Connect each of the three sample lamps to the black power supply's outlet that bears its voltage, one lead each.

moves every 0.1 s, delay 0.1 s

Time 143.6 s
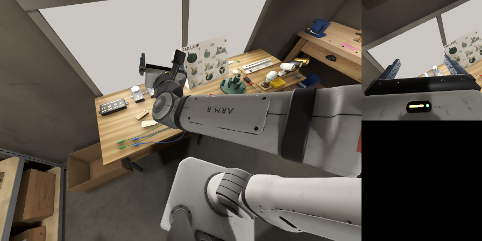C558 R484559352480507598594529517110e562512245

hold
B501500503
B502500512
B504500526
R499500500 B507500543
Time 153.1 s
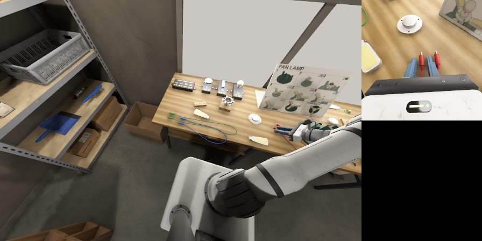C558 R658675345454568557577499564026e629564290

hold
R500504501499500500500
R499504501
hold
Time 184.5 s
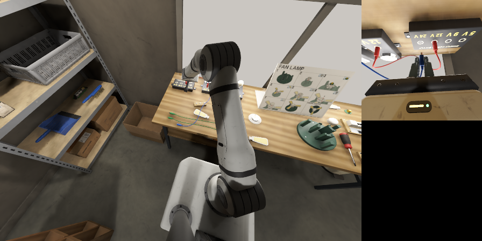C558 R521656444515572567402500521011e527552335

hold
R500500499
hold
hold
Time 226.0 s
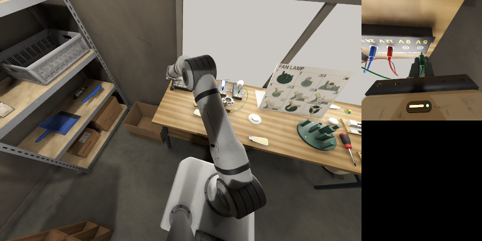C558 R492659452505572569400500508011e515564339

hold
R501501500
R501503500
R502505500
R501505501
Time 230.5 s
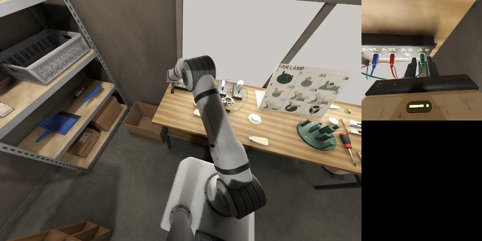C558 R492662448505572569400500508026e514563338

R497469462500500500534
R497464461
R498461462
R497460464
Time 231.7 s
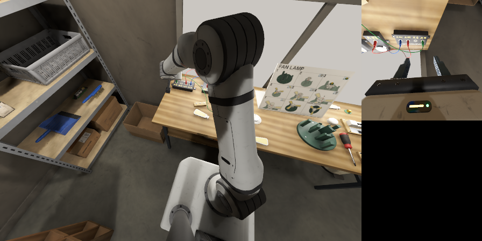C558 R490627415505572569400500508060e520529307

hold
hold
hold
hold
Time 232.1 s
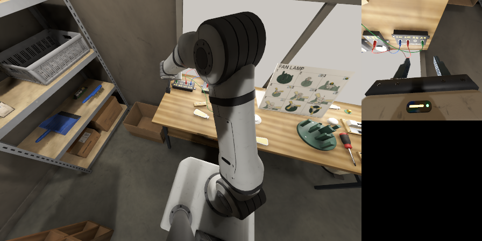C558 R489627414505572569400500507060e520529307

hold
hold
hold
hold
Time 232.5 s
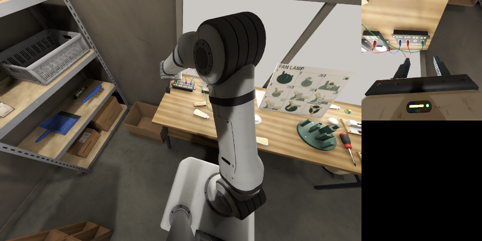C558 R490627414505572569400500507060e520529307

hold
hold
hold
hold
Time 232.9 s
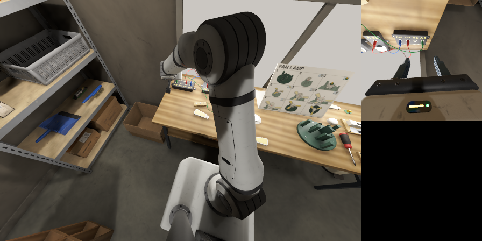C558 R490627414505572569400500507060e520529307

done
